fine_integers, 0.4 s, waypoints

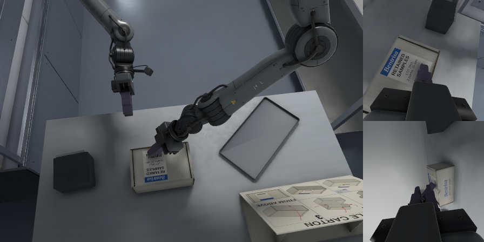R 281 -104 1022, 94 25 -24, -23 -6 -97, 16. L 392 -6 955, 30 -59 -75, -89 -45 0, 0. Base. Camera 682 125 1792, -45 -5 -89, -12 99 0
28128,-10371,102178,-15178,11646,-9161,1621,39204,-589,95534,22487,-13805,8500,0,0,0,0

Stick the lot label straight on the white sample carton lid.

28115,-10371,102196,-15196,11636,-9168,5621,38524,824,98558,22544,-13872,8451,3729,11,21,0
